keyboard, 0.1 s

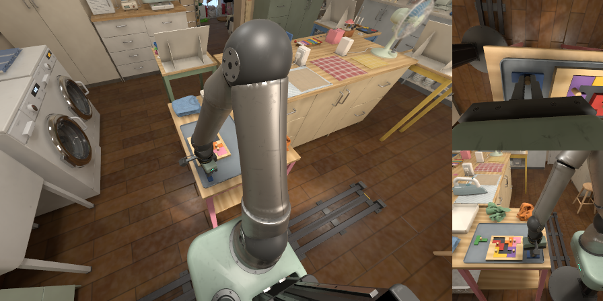R -83 653 372, 0 100 0, -53 0 85, 12. Camera 683, 0 80 61, 100 0 0

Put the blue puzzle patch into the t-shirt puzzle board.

> r6 x12
